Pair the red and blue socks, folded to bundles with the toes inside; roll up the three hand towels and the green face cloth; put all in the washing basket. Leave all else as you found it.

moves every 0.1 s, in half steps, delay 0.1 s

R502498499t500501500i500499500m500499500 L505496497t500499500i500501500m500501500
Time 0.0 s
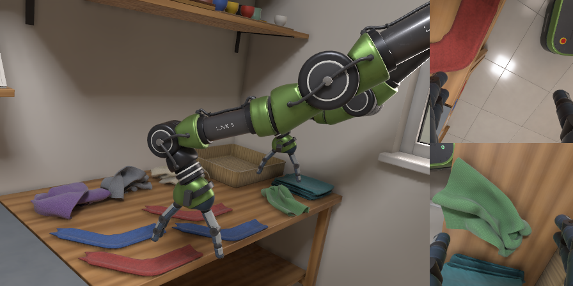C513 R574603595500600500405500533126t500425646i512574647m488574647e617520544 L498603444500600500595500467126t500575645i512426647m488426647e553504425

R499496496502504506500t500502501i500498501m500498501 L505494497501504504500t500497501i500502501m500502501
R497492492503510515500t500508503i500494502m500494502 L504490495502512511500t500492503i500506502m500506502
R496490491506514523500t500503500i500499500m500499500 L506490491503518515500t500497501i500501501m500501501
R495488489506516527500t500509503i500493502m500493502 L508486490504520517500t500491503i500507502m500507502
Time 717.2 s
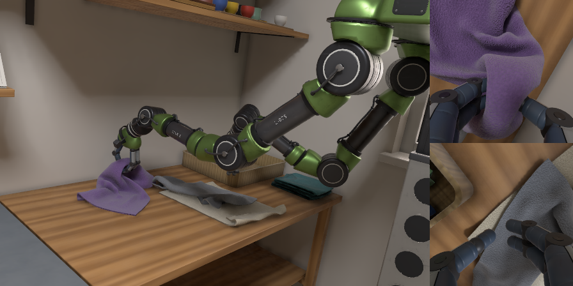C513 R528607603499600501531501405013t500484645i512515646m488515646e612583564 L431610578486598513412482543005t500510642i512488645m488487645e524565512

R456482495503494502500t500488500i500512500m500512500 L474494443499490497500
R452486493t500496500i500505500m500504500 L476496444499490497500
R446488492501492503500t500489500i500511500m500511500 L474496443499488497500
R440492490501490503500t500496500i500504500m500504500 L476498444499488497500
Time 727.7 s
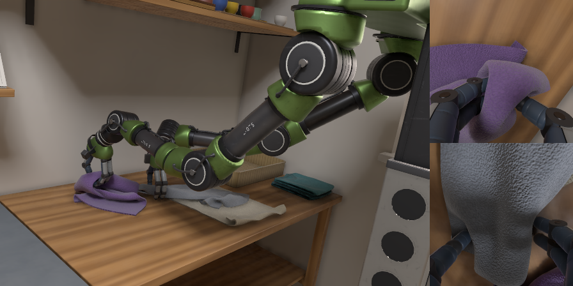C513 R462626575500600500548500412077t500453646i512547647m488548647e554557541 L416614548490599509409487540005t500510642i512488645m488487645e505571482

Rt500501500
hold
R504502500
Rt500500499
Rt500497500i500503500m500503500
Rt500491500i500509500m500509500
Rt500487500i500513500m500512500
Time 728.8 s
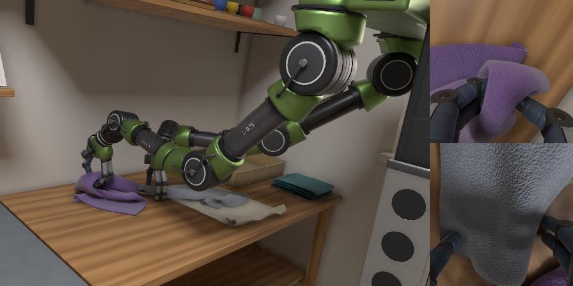C513 R462626575500600500548500412100t500441646i512558647m488558647e554557541 L416614548490599509409487540005t500510642i512488645m488487645e505571482

Rt500502500i500498499m500498499
Rt500509501i500495500m500496500
R503500499t500518502i500489501m500489501
Rt500524501i500484501m500485501
Rt500518500i500487500
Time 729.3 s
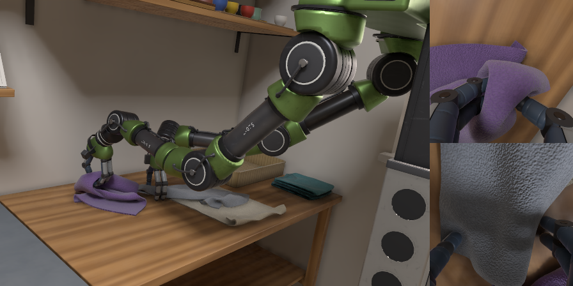C513 R462626575500600500548500412093t500444646i512554647m488554647e554557541 L416614548490599509409487540005t500510642i512488645m488487645e505571482

Ri500491499m500492499
Rt500506499i500494499m500494499
Rt500501500i500499500m500499500
Rt500493500i500506500m500506500
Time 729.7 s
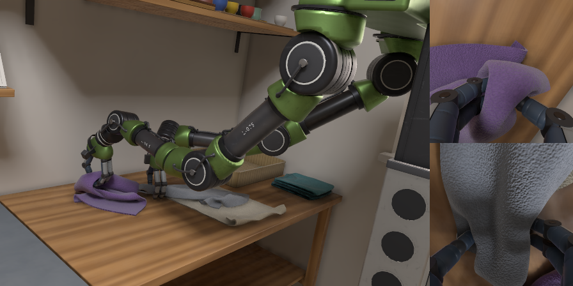C513 R462626575500600500548500412063t500460645i512540647m488540647e554557541 L416614548490599509409487540005t500510642i512488645m488487645e505571482

Rt500488500i500511500m500511500
Rt500487500i500510500
R504500500t500489500
Rt500492500
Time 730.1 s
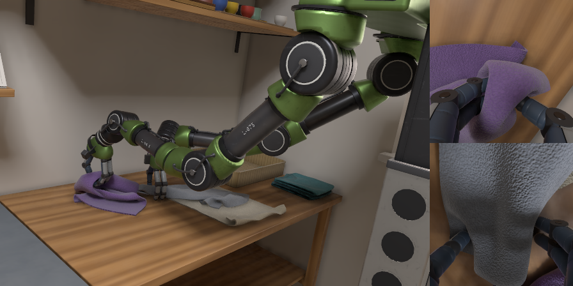C513 R462626575500600500548500412080t500451645i512549647m488549647e554557541 L416614548490599509409487540005t500510642i512488645m488487645e505571482

Rt500494500
Rt500501500i500498500m500498500
Rt500509500i500495500m500495500
Rt500519500i500488500m500488500
Rt500527498i500481499m500481499
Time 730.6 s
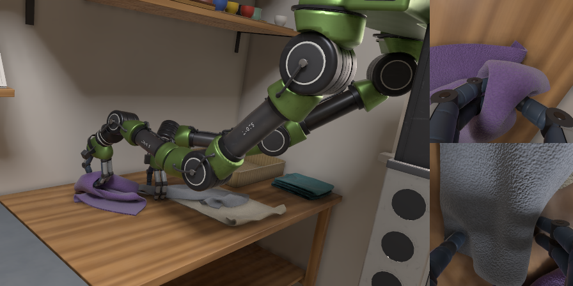C513 R462626575500600500548500412086t500446645i512549647m488549647e554557541 L416614548490599509409487540005t500510642i512488645m488487645e505571482

Ri500483498m500484498
R504502498t500515497i500486498m500487498
Rt500507499i500491499m500492499
Rt500499500i500499500m500499500
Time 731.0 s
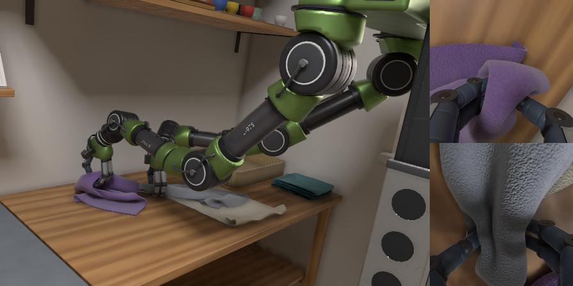C513 R462627575500600500548500412042t500472643i512531645m488531645e554557541 L416614548490599509409487540005t500510642i512488645m488487645e505571482

Rt500489502i500509501m500509501
Rt500482502i500515501m500515501
Rt500482502i500513501m500514501
Rt500485501
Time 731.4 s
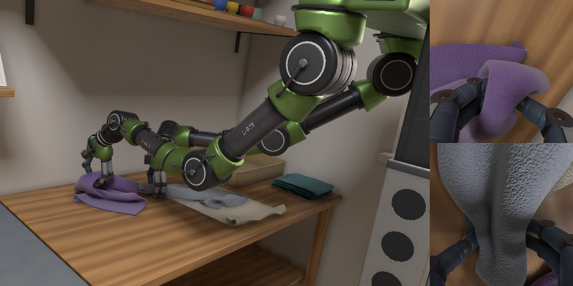C513 R462626575500600500548500412052t500466644i512536646m488535646e554557541 L416614548490599509409487540005t500510642i512488645m488487645e505571482

Rt500489500
Rt500493500
Rt500501500i500498500m500498500
Rt500508500i500495500m500495500
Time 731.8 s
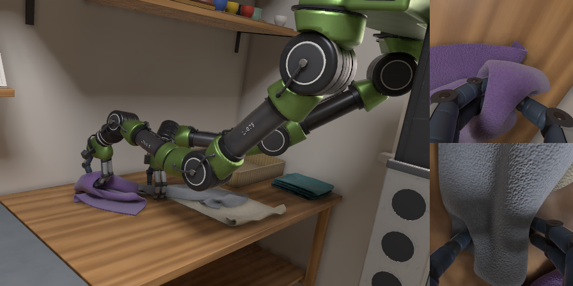C513 R462626575500600500548500412074t500452645i512543646m488543646e554557541 L416614548490599509409487540005t500510642i512488645m488487645e505571482

Rt500517499i500489499m500489499
R504502500t500524497i500484498m500484498
Rt500521497i500485498m500485498
Rt500512498i500489499m500489499
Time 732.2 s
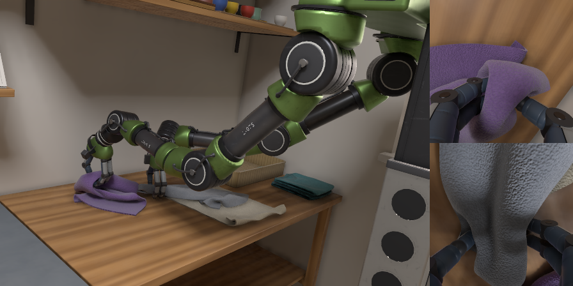C513 R462626575500600500548500412051t500465644i512533646m488534646e554557541 L416614548490599509409487540005t500510642i512488645m488487645e505571482

Rt500505500
Rt500498502i500500501m500500501
Rt500491503i500507502m500508502
Rt500487503i500511502m500512502
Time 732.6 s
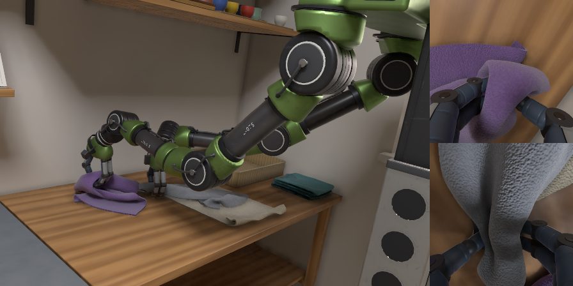C513 R462627575500600500548500412030t500476643i512524645m488524645e554557541 L416614548490599509409487540005t500510642i512488645m488487645e505571482

Rt500487502i500510501
Rt500488501
R504502500t500490501
Rt500492501
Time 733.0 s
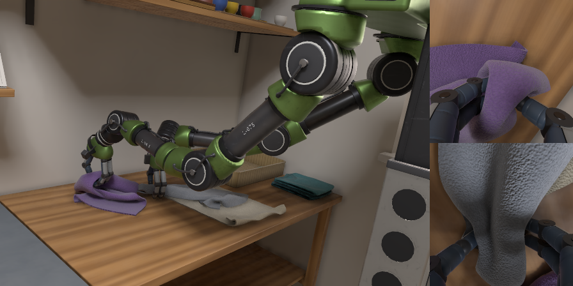C513 R462626575500600500548500412052t500466645i512535647m488535647e554557541 L416614548490599509409487540005t500510642i512488645m488487645e505571482

Rt500498501i500499500m500499500
R504500500t500507499i500495499m500495499
Rt500514497i500490498m500491498
R504502500t500520495i500487497m500487497
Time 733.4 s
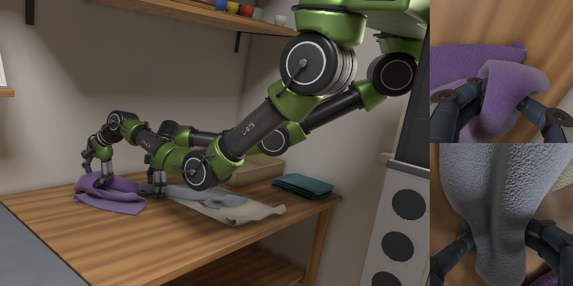C513 R462626575500600500548500412052t500464645i512533646m488533646e554557541 L416614548490599509409487540005t500510642i512488645m488487645e505571482

Rt500517496i500488498m500488498
Rt500509499
Rt500502502i500496501m500496501
R503498499t500499502m500499501
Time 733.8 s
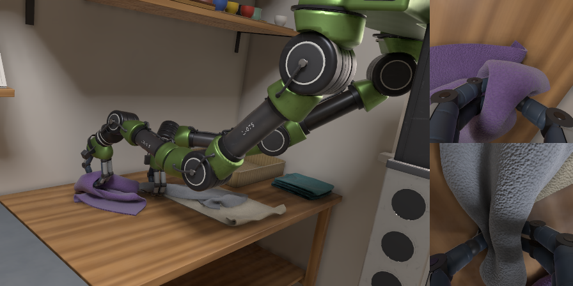C513 R462627575500600500548500412022t500481642i512521644m488521644e554557541 L416614548490599509409487540005t500510642i512488645m488487645e505571482

R503500499t500498502m500500501
R503502499m500500501
Rt500497502i500500501
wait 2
Rt500495501i500501500m500502500
R504502500t500492501i500505500m500505500
Rt500490501i500507500m500507500
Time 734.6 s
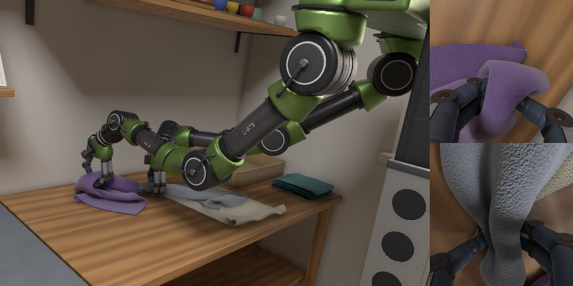C513 R462627575500600500548500412025t500480644i512522646m488522646e554557541 L416614548490599509409487540005t500510642i512488645m488487645e505571482

R504500500t500491502
Rt500492502
R504502500t500496501i500499500m500500501
Rt500503500i500496500m500497500
Rt500508499i500492499m500493499
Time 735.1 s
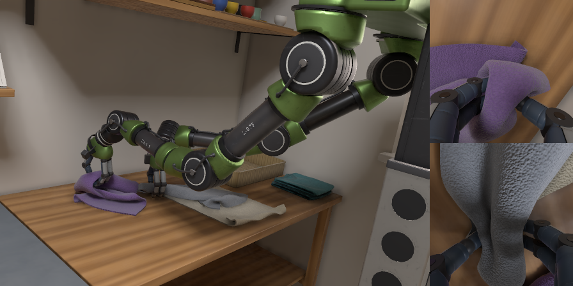C513 R462626575500600500548500412038t500472645i512528646m488528646e554557541 L416614548490599509409487540005t500510642i512488645m488487645e505571482

R504502500t500512497i500490498m500490498
Rt500514496i500489497m500489497
Rt500511497i500491498m500491498
Rt500504500i500495500m500496500
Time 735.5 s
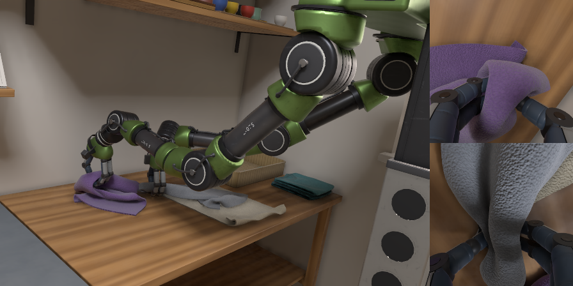C513 R462627575500600500548500412023t500481643i512520645m488521645e554557541 L416614548490599509409487540005t500510642i512488645m488487645e505571482

Rt500500502i500499501m500499501
R503500499t500498502m500500501
Rm500500501
Rt500498501
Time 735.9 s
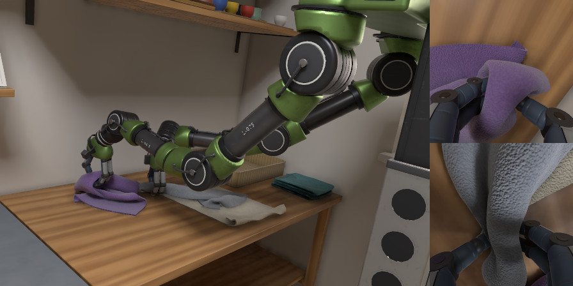C513 R462627575500600500548500412014t500486643i512517646m488517646e554557541 L416614548490599509409487540005t500510642i512488645m488487645e505571482

R504502500t500497501i500500501
Rt500497502m500499500
Rt500496502i500501500m500501500
Rt500494502i500502500m500502500
Rt500493502i500503500m500503500
Rt500493502
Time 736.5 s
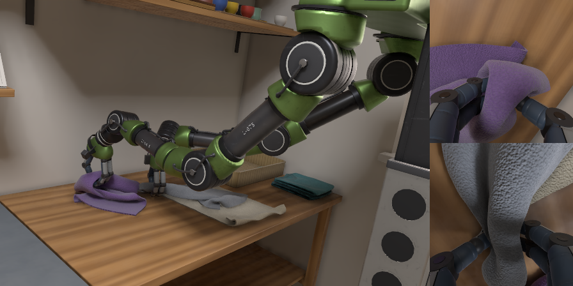C513 R462627575500600500548500412017t500485644i512519646m488519646e554557541 L416614548490599509409487540005t500510642i512488645m488487645e505571482

Rt500493502
R504502500t500496502
R504502500500500500500t500501500i500496499m500497499
Rt500507498i500492498m500493498
Rt500510496i500490497m500490497
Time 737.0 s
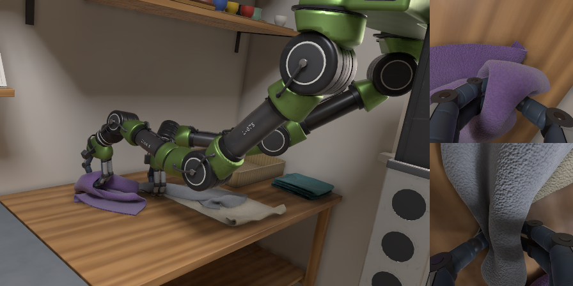C513 R462626575500600500548500412021t500482645i512520647m488520646e554557541 L416614548490599509409487540005t500510642i512488645m488487645e505571482

Rt500512496i500490497m500490497
Rt500514494i500488496m500488496
hold
R503500499t500509497i500491497m500492498
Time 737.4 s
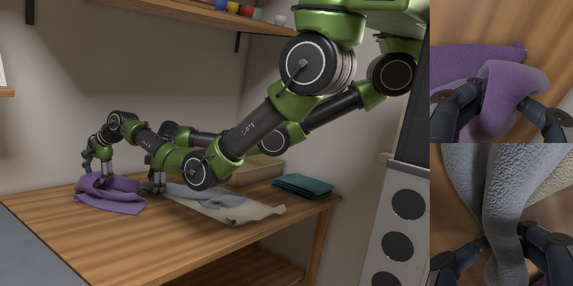C513 R462627575500600500548500412007t500489642i512513645m488513644e554558541 L416614548490599509409487540005t500510642i512488645m488487645e505571482

Rt500507498i500493498m500494499
R503502499t500506499i500494499m500495499
Rt500505499i500495499
Rt500503500i500495499m500496499
R503500499t500504499i500494498m500495499
Rt500509497i500490497m500491497
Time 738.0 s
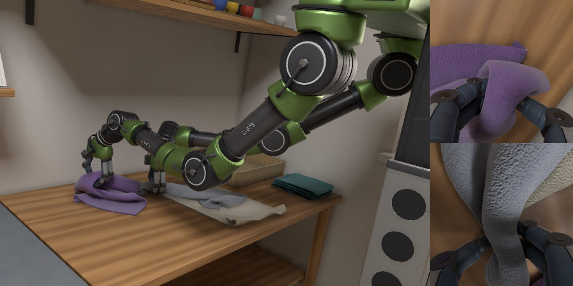C513 R462627575500600500548500412007t500489643i512514646m488514646e554557541 L416614548490599509409487540005t500510642i512488645m488487645e505571482

Rt500512494i500488495m500488495
Rt500518491i500483493m500484493
Rt500519490i500482492m500483492
hold
hold
Rm500484493
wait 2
R504488500
R504476500
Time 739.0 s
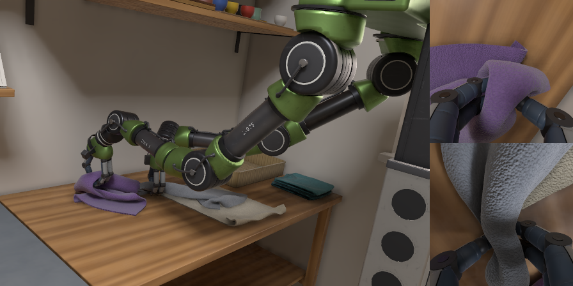C513 R462627575500600500548500412004t500491642i512512645m488512645e554557541 L416614548490599509409487540005t500510642i512488645m488487645e505571482

R504466500
R504460500 L503496499
R504456500502498501500 L503494499499504502500
R506454502503496502500 L503492499499508502500
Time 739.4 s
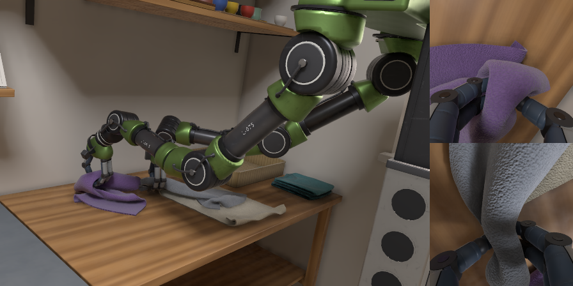C513 R462622575500600500548500412004t500491642i512512645m488512645e555559541 L416614548490599509409487540005t500510642i512488645m488487645e505571482

R506452502504494505500 L502490501499512502500
R508454503502494504500 L500490500499512502500
R506468502 Li500516493
R504482500502498501500
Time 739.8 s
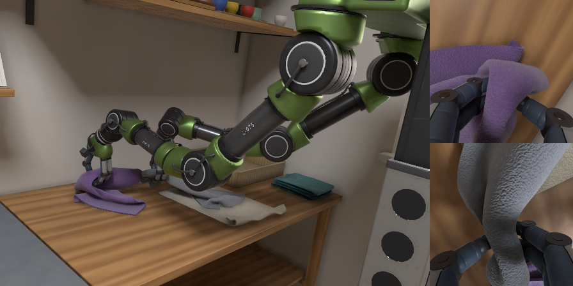C513 R462615575498600502551503414004t500491642i512512645m488512645e558561540 L416613548490599509412487545005t500510642i512488645m488487645e505571481

hold
hold
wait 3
R513496506
R523496512
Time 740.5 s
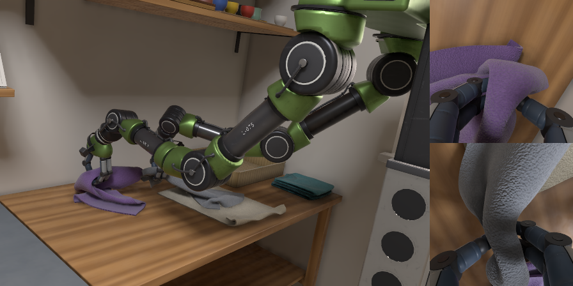C513 R463613575497600502551503414004t500491642i512512645m488512645e558562540 L416612548490599509412486546005t500510642i512488645m488487645e505571481

R530496517
R533496516
R533496516
R533496516
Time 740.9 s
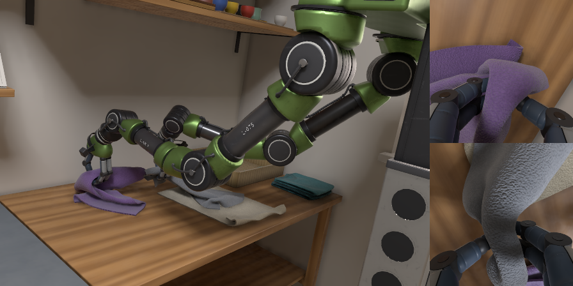C513 R466612577497600502551504414004t500491642i512512645m488512645e561565541 L416612548490599509412487546005t500510642i512488645m488487645e505571481

R523496512
hold
hold
hold
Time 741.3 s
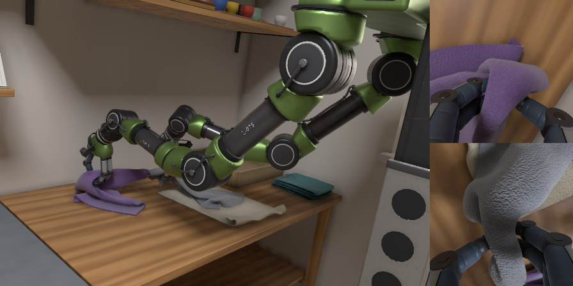C513 R470612579497600502551504414004t500491642i512512645m488512645e564567541 L416612549490599509412487546005t500510642i512488645m488487645e505571481

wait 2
R508498505
R513498509
R517498511
R520498510
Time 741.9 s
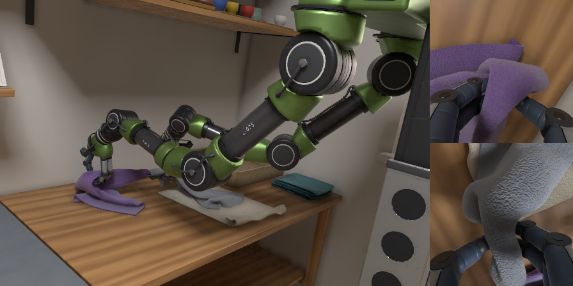C513 R470612580497600502551504414004t500491642i512512645m488512645e564568541 L416612549490599509412487546005t500510642i512488645m488487645e505571481

R520500510
R520500510
R520500510
R520500510
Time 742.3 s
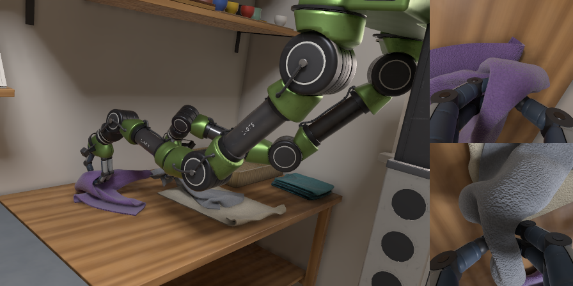C513 R472612581497600502551504414004t500491642i512512645m488512645e566569542 L417613549490599509412487547005t500509642i512488645m488486645e505571482

R521500511
R520498513 L497496493501500503500
R522498514 L495496492m500519492
R523500512
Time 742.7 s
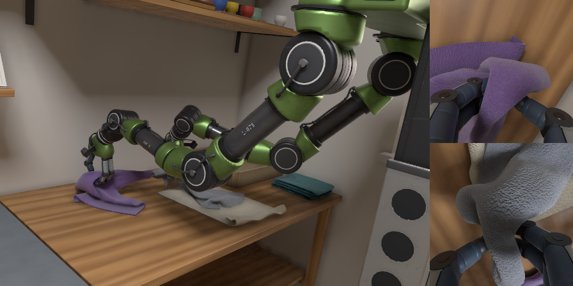C513 R474612582497600502551504414004t500491642i512512645m488512645e567570542 L417613549490599510413487547005t500509642i512488645m488485646e505571481

R525500513
R525500513 Lt500482491
R524500515
R525502516
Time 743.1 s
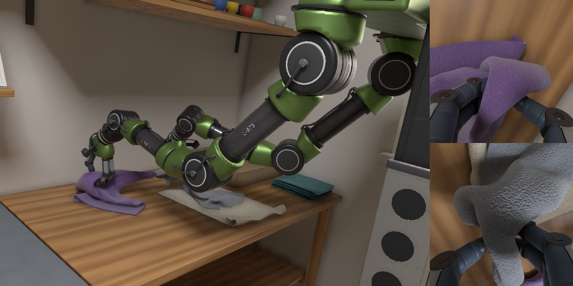C513 R476612583497600502551504414004t500491642i512511645m488511645e569571542 L418613549490599510413487547005t500509642i512488645m488484646e506571481

R525502516
R527500517
R520498510t500516492m500485494 L495496497499500502500
R520500510
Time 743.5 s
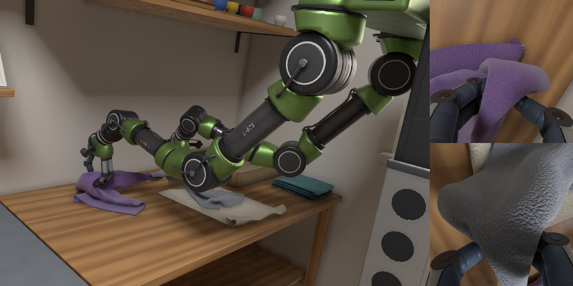C513 R479612585497600502551504414000t500494641i512508643m488510644e571573543 L417613549490599510413486547005t500508642i512488645m488485646e505571481

R520500510
R521500511 L496496495i500517493
R521500511i500486494
R522500514t500516491
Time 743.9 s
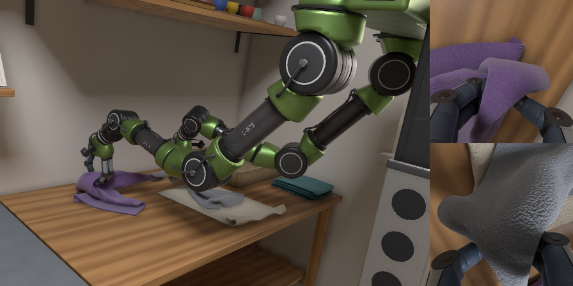C513 R481612586497600502552504414000t500494641i512508644m488511645e572574543 L417613549490599510413486547005t500508642i512488645m488485646e505571481

R522500514
R524500515
R525500513
R525500513m500483492
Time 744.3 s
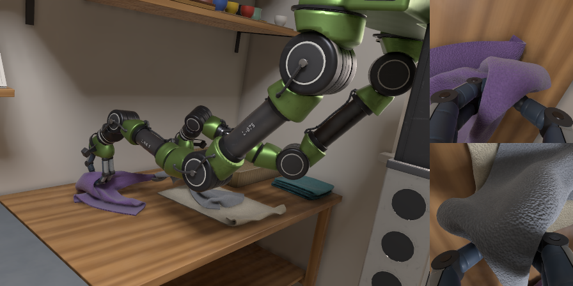C513 R482612587496600502552504414000t500494641i512508644m488511645e574575543 L418613549490599510413487547005t500508642i512488645m488484646e505571481

R525500513
R522500514
hold
R517502511
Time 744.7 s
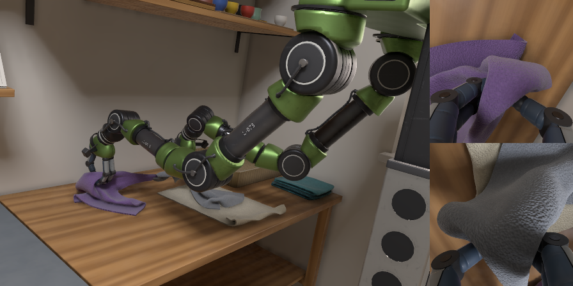C513 R484611588496600502552504414000t500494641i512508644m488511645e575575543 L418613550491599510413487547006t500508642i512487645m488483646e506571481

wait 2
R498498496498500499500 L502490497501498503500
R479496484 L517484506502498501500
R462492474497500501500 L528482516503498499500
R454490468496500502500 L537482524
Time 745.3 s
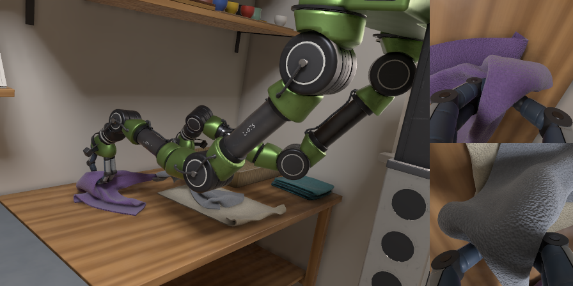C513 R482611587497600502552503414000t500494641i512508644m488511645e573575543 L419612550490599510413487547005t500508642i512487645m488484646e506572481

R449490465495500504500 L542484527504498498500m500520492
R450490463495500504500 L542484527t500482490i500518492
R465492473t500516492 L532488520
L520492510501500498500
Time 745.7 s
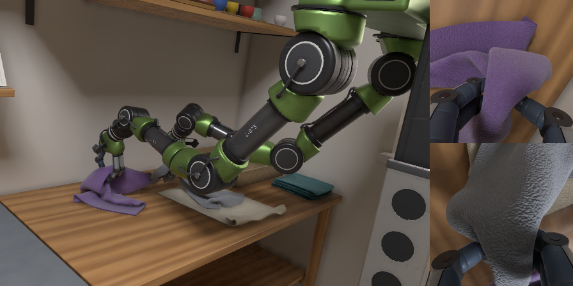C513 R474610581496600499552501414000t500495641i512508644m488509645e567570543 L425609554491599512412487546005t500508642i512487646m488486646e509573482

hold
hold
Ri500485493
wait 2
R584496551 L423500449
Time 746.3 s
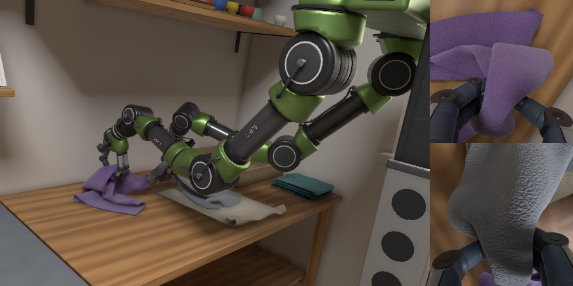C513 R471610579495600498552501414000t500495641i512508644m488509645e566569542 L428609556492599512412487546005t500508642i512487646m488486646e510573483

R663494602 L346500399
R669494603 L342500394500498500500
R609496563 L402496430
Rt500518490m500482491 Lt500489494m500527489
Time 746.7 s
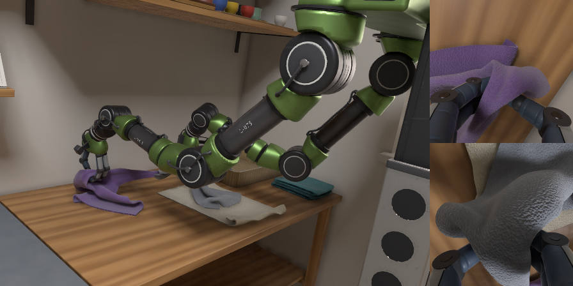C513 R488609590493600498552502414000t500494642i512508644m488511646e579578545 L411610546494599513412489546004t500503639i512484647m488478648e500568481

Ri500485493 L475494477500498504500i500523490
Lm500529488
L479492482t500493497
R523502517
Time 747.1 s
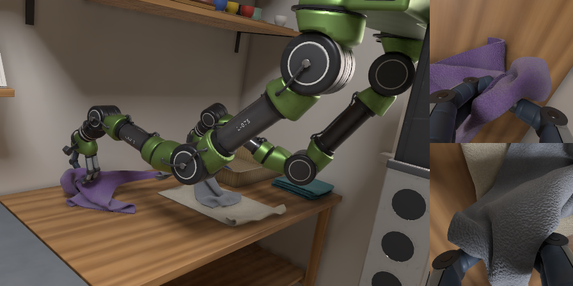C513 R493608592493600498552502415000t500494642i512508644m488510646e582579545 L407610543494599513411488545002t500499637i512483647m488477649e498567480

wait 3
R524504515
R525504516
R529504518
R534504522
R534504524
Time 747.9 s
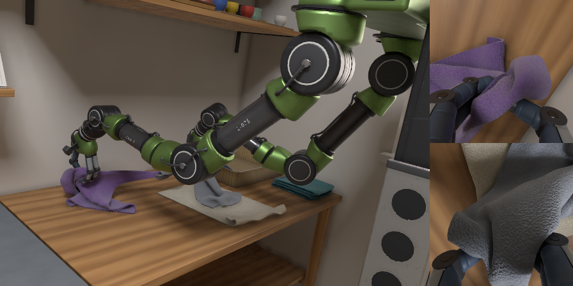C513 R493608593493600498552502415000t500494642i512508644m488510646e582579545 L407610543494599514411488545002t500499637i512482647m488477649e498566480

R536504525
R536504525
R537502524
R537502524
